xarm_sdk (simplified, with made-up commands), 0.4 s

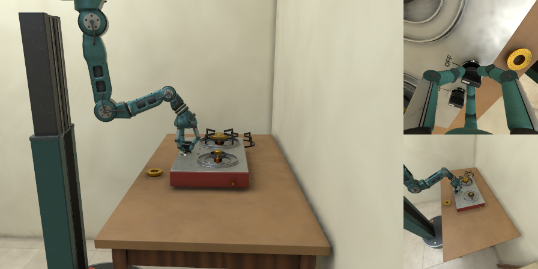R 426 2 106, 0 0 -100, -97 25 0, 28, tips 0 -20 151, 19 11 151, -22 13 152. Base. Camera 348 -1445 527, 10 96 -24, 99 -10 -1
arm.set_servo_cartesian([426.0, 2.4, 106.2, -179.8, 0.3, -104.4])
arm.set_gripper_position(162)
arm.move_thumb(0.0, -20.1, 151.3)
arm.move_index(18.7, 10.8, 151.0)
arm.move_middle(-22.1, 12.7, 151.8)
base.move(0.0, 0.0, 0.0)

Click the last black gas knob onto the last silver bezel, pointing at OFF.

arm.set_servo_cartesian([426.9, 2.3, 101.0, -179.9, -0.2, -104.4])
arm.set_gripper_position(75)
arm.move_thumb(-1.0, 4.0, 138.2)
arm.move_index(-16.3, -1.2, 130.0)
arm.move_middle(16.9, -9.2, 120.9)
